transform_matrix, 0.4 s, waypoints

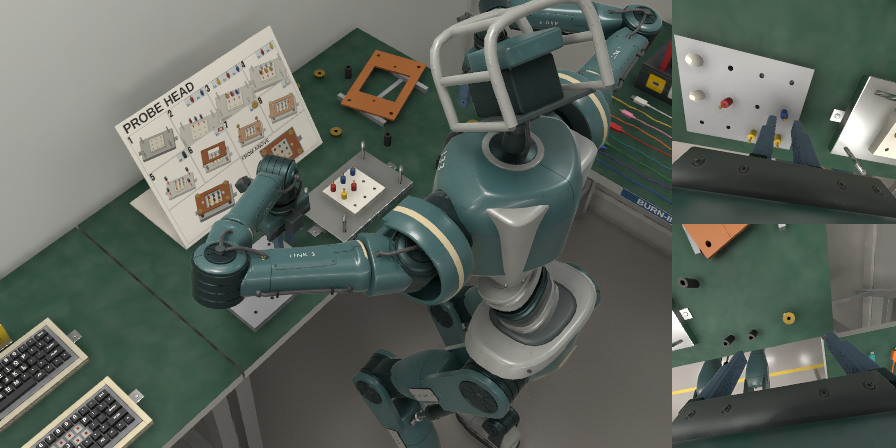R 301 -340 140, 1 1 -100, 0 -100 -1, 110. L 362 226 66, -1 0 -100, 0 -100 0, 22. Base. Camera -385 871 1357, 43 -45 -78, -74 -68 -1
right matrix: 1.000 -0.002 0.006 0.301 -0.002 -1.000 0.005 -0.340 0.006 -0.005 -1.000 0.140; gripper: 0.110
left matrix: 1.000 0.000 -0.009 0.362 0.000 -1.000 0.000 0.226 -0.009 0.000 -1.000 0.066; gripper: 0.022
base: 0.000 0.000 0.000

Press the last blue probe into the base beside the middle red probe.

right matrix: 1.000 -0.002 0.006 0.302 -0.002 -1.000 0.005 -0.339 0.006 -0.005 -1.000 0.141
left matrix: 1.000 0.001 0.000 0.362 0.001 -1.000 0.000 0.226 0.000 0.000 -1.000 0.058
